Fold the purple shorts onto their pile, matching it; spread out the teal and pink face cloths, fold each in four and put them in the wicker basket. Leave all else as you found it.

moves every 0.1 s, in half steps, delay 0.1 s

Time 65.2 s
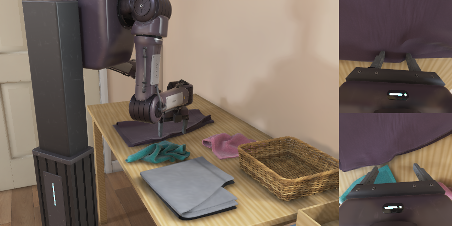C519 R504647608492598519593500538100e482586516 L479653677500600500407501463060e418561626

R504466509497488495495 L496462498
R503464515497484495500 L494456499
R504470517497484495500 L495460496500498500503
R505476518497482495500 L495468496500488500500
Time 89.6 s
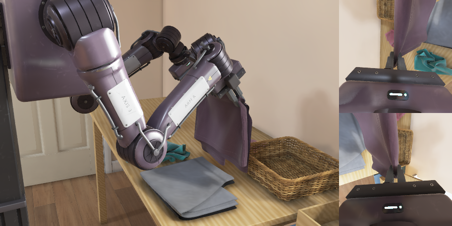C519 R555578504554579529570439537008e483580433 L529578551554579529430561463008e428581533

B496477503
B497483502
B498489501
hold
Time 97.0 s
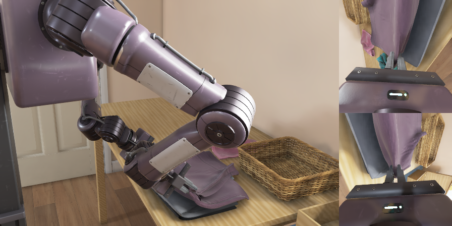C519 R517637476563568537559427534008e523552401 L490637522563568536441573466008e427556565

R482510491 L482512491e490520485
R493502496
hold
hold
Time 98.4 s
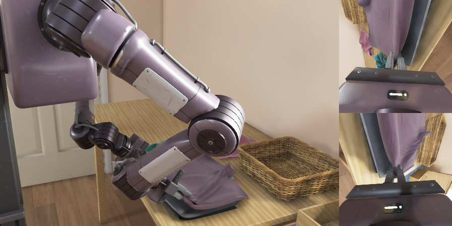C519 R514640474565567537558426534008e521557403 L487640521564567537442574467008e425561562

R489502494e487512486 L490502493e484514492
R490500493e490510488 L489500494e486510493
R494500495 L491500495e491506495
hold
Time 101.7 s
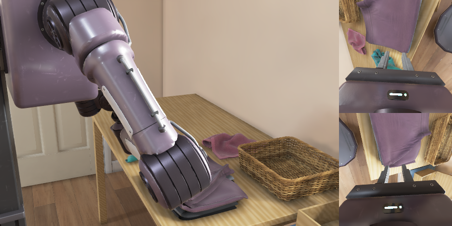C519 R508620471544587525575450543035e499564371 L481620517543587525425550457035e396564560

hold
hold
hold
R505496516501498503497 L510498503499500502500
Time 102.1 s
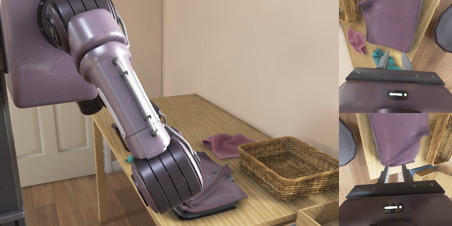C519 R508619471543587525575450543035e498565371 L482619517543587525425550457035e395564560

R515498531501498507500 L521498511497500505500
R518500530500500509500 L522500518496500507500
R523500530500500509500 L525500522496500507500
R534502543501500512496 L537502528495500509500
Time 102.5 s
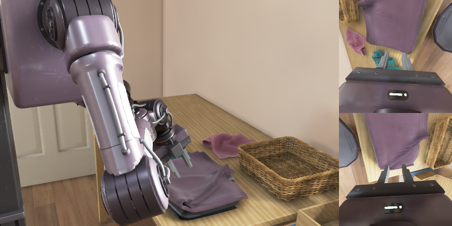C519 R511619476539589525577454544035e483574374 L485619520540589523423546456035e387571548

R540504553501500516496 L547504536493500512500
R542504558500500518500 L548504539493500514500
R541504560500500518497 L547506536493500514500
R539504559501500516500 L547506531492498511500
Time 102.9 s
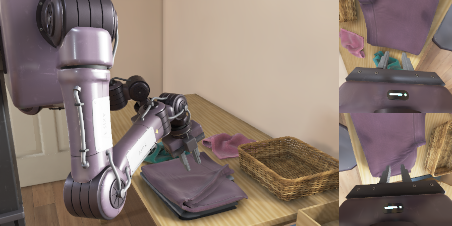C519 R519621487528593525582464544028e465585394 L495620527531593518419536454035e390582525

R537506558502498517500 L547506531492498511500
R536510560502498517500 L547508531490500511500
R534512556503498515500 L544510528491500509500
R519506533503498508500 L525508513495500504500
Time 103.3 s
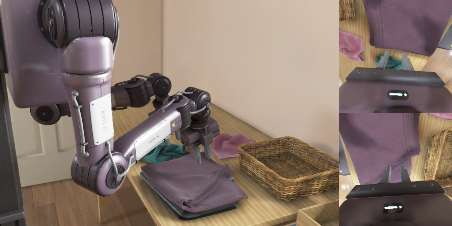C519 R528623501514596526586475545025e463586418 L506623534522597511416525451035e406586515

R504500509 L506500501
hold
Re512500495
hold
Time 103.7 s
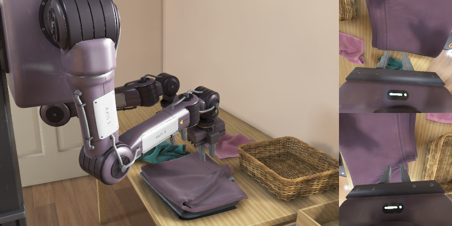C519 R531624505510596527586478546025e464585424 L509624536520598509416522451035e411586514

Re515498501
hold
Re517498507
hold
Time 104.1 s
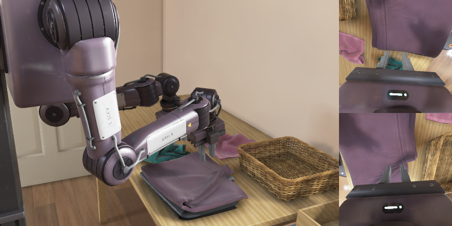C519 R531624505511596526586478546025e467584423 L509624536520598509416522451035e411586514

Re521496507
Re528494508
R506504510501500503496e534490518 L507504504497500501497
R523514537502498510500e552480543 L529516518493500505500
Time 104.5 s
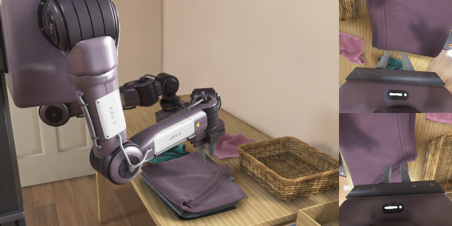C519 R531624505511596527586478546025e471584424 L509624536520597509416522451035e411586514

R536524560502496517495e568466560 L547526527488502510500
R538532565503496520500e578458557 L550530529486502509500
R529526552503498515500 L539526520488500505500
R513510523 L517512507494500503500
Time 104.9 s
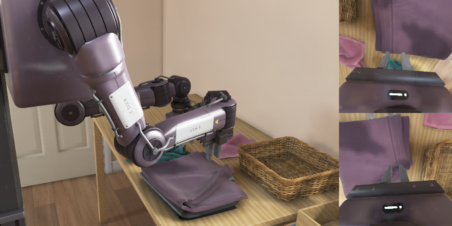C519 R537629516499596528587487547020e485577435 L518629542515599501414513450032e425584511

hold
R496500498502500501500 L496498498500500500497
R505512512501498507500 L509512505496500503500
R514524525501498514497 L521526511492500507500
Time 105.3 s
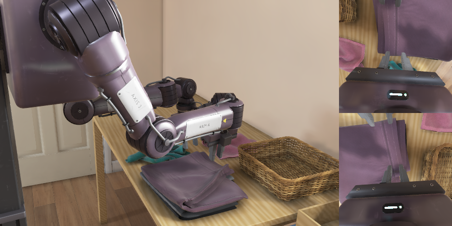C519 R539631520496596529587490547020e489575437 L520631543513599498414510450032e429583511

R514530521502498513500 L519530510490500506500
R507528513501498507500 L512528507494500503500
R502522505500498504500 L504524500495500502500
R498520504501498503500 L500522500
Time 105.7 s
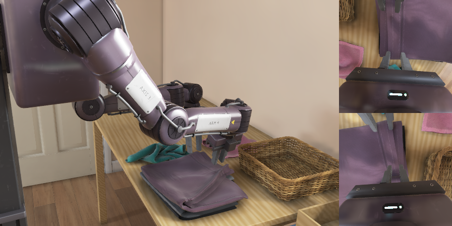C519 R542638524487595529587497549020e496569442 L524638545508599492414503450029e437581511

R497522501503498504500 L502524501497502501500
R500520500500500504500 L504522502496502503500
R500512500 L502514501
hold
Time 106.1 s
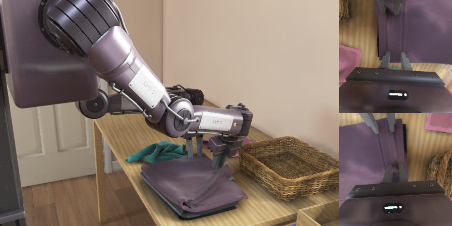C519 R542643525483594529587500550017e499565445 L525643545507599488413500450029e440579512

hold
hold
R497498496
hold
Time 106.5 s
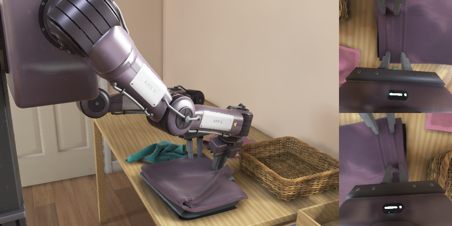C519 R542643525483594529587500550017e499565445 L525643545507599488413500450029e440579512

hold
R497498496 L498498499
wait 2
R499498497
hold
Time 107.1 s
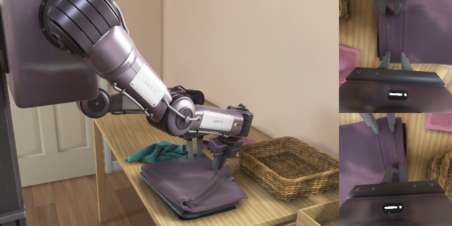C519 R542643525483594529587500550017e499565445 L525643546507599488413500450029e440579512

hold
R497500496 L498502499
R496502495 L499506497
R495504497 L497506496
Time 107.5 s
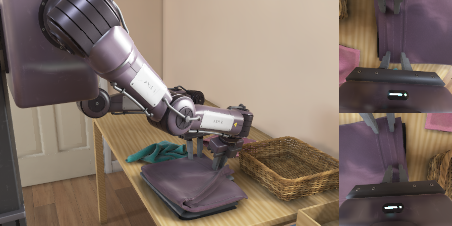C519 R542643525483594529587500550017e500565445 L525644546507599488413500450029e440579512

R496506498 L497506496
R497508496 L497510496
R496508495 L496510495
L496510495
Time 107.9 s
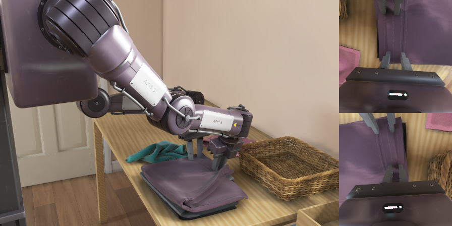C519 R542644525483594529587500550017e500564445 L525644545507599489413501450029e441579512

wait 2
R497504494
R497500492
R499500488500500500500
R501500485 L496510495
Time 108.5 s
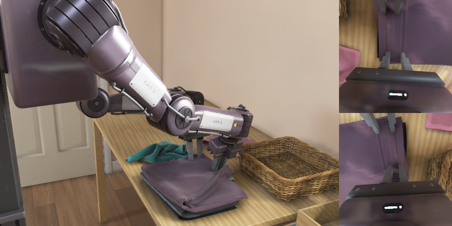C519 R542644525483594530587500550017e500565445 L525644545507599489413501450029e441579512

R503500481
R507500479
R508500477
R507502474
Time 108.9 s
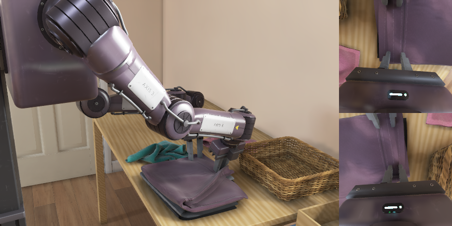C519 R543643521483594530587500550017e499566442 L525644545507599489413501450029e441579512

R509500475
R509500473
R509502475
R509502475
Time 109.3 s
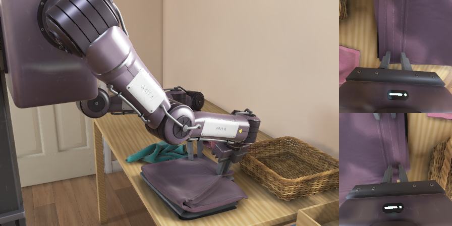C519 R545643516483594530587500550017e499568440 L525644545507599489413501450029e441579512

R508502477
R509502475
R509502478
R509502478
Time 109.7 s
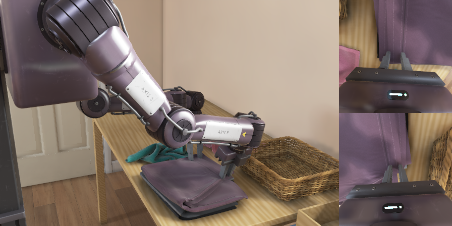C519 R547644512483594530587500550017e499569437 L525644545507599489413501450029e441579512

R507500479
R505498478
R500490478
R498482478
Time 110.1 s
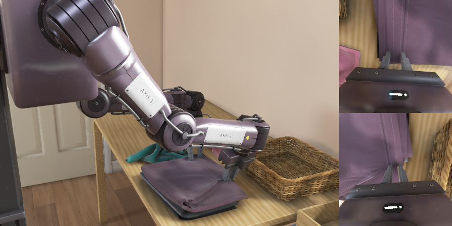C519 R549644507483594529587500550017e500570435 L525644545507599489413501450029e441579512

R495472479
R493468478
R496480486
hold
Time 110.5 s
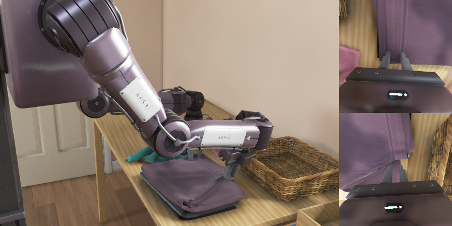C519 R548638503484594530587499550017e497573433 L525644545507599489413501450029e441579512

R498498499
hold
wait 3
R499500502
hold
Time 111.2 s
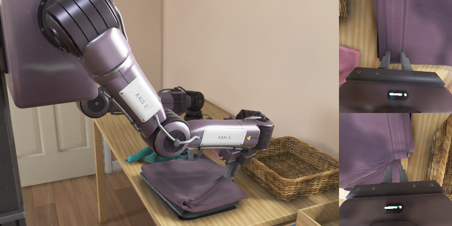C519 R548638503483594529587500550017e497573434 L525644545507599489413501450029e441579512

hold
hold
R502486483497502494504 L496492495501500498500
R503474468495502488508 L496474495504500497500
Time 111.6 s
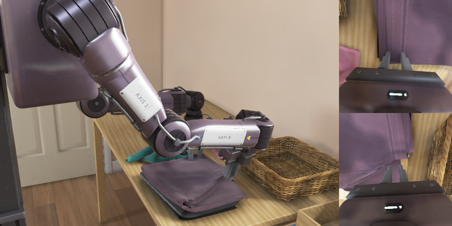C519 R548638503483594529587500550017e497572434 L525644545507599489413501450029e441579512

R502470458494502486500 L496462495506498497500
R499470454492502485512e464516495 L493458496509498496503
R497470451491502486500e453518500 L488460496509500496500
R496474448490504485505e449520498 L483462493509502496506
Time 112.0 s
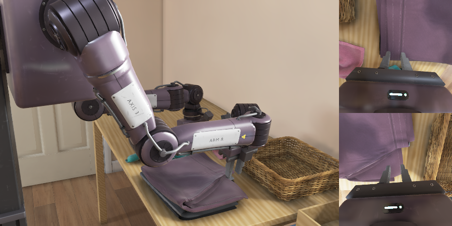C519 R550632493495597524587492548029e490577431 L524636544510599495414506450029e436581511

R494476443490504485500e449522489 L475462487510502494500
R491476436490502485504e452518484 L469464481512502495500
R489476431490502484500 L461466475512502495500
R486478427490504484503 L452468470510502494505
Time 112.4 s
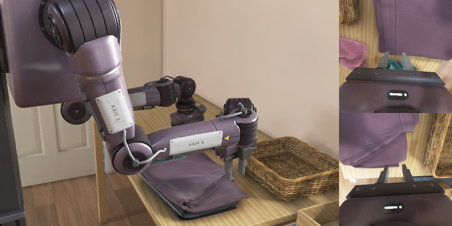C519 R548626480507598517587486547037e477581430 L519628541514599503413514452035e427584512

R485478422490504485500 L448468466510502494500
R484480424491504486500e455514461 L448472466509502496500
R488488453494502490500 L466484480505500498500
hold
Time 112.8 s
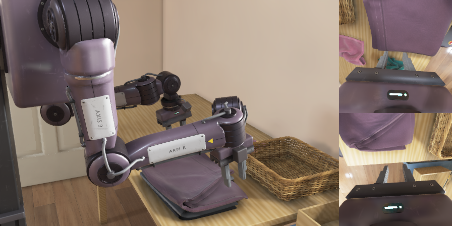C519 R545622464518598510587479545040e466585423 L508622534518598510413521454040e412586515

hold
L502500501
hold
hold
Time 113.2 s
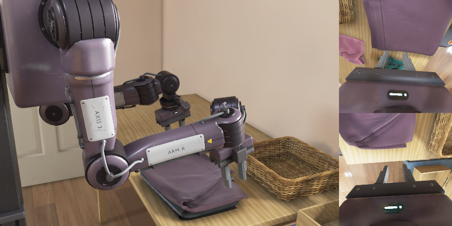C519 R546622464519598510586479546040e465585421 L508622534518598510414520454040e411586516

R495498497 L495498497
R495498497 L495498497
hold
hold
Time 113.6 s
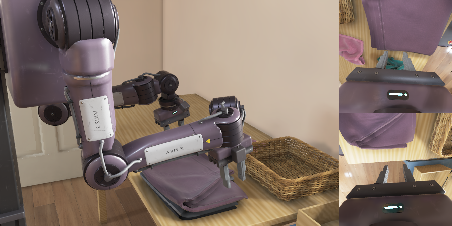C519 R545622463519598510586479546040e464585421 L507621534518598510414521454040e410586516

hold
B501504500
B502512498
B504521497
B505530496
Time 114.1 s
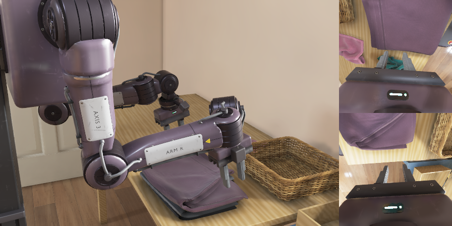C519 R544622464519598510587479545040e464585423 L507621535518598510413521454040e409586518

B506538495
B508544494
B509550493
B510555492
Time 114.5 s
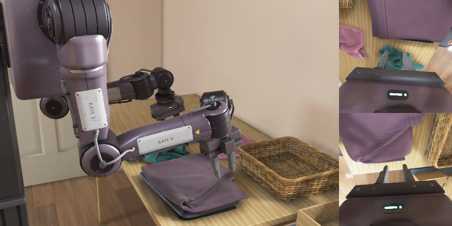C519 R539622479519598509587479544040e458585438 L503622550518598509413521455040e406586534

B511558491
B511561491
B511563492
B511563492
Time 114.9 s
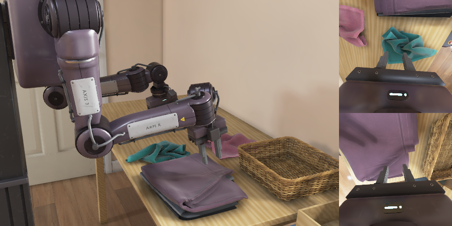C519 R533622500519598509588479542040e450585461 L498622572518598509412520458040e400586559

B511562491
B511560491
B510556492
B509551493
